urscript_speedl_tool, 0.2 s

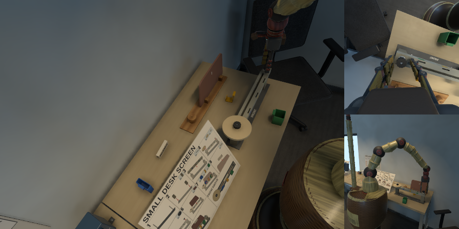R 338 767 798, 1 100 -1, -19 -1 -98, 52. Base. Camera 929, -14 80 58, 98 18 0

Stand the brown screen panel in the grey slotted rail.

speedl(in_tool([-0.002, 0.000, -0.032, 0.00, 0.00, 0.00]), a=5)
rq_move(155)
set_base([0.000, 0.000, 0.00])
